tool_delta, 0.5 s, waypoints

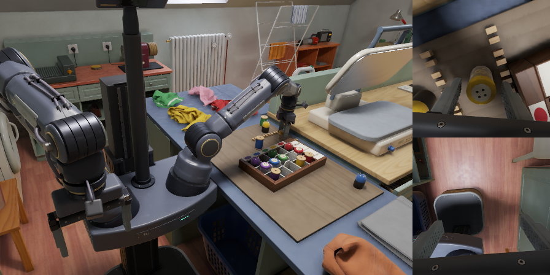R -195 461 402, 0 100 0, -84 0 -55, 110. L 413 686 1282, 0 100 0, 12 0 -99, 56. Base. Camera 1598, 2 50 87, 100 -4 0

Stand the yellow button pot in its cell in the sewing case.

R500501500500500500500 L499501500500501500477 B500500500
